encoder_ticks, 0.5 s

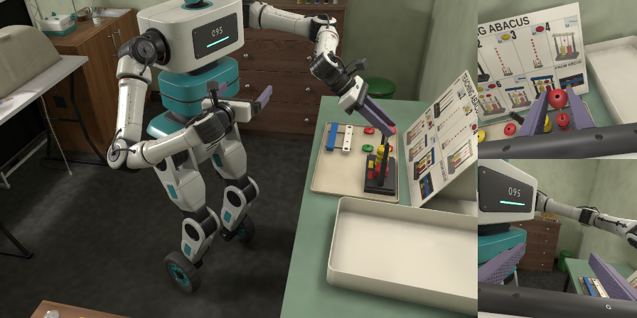R joints 28 39 -14 105 -46 89 -62, 345 -99 1110, -34 94 -7, 94 35 3, 128. L joints 84 14 -87 75 35 -83 -96, 702 104 1003, 73 24 -64, 32 -95 0, 36. Torso joints 374. Base. Camera 1070 -919 1645, -56 59 -58, 75 65 -6
2370,2497,1885,3243,1523,3061,1338,128,3009,2204,1057,2907,2443,1108,950,36,374,0,0,2048

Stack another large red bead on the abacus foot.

2370,2496,1885,3243,1523,3061,1338,128,2968,2200,1036,2895,2408,1138,978,26,374,0,0,2048
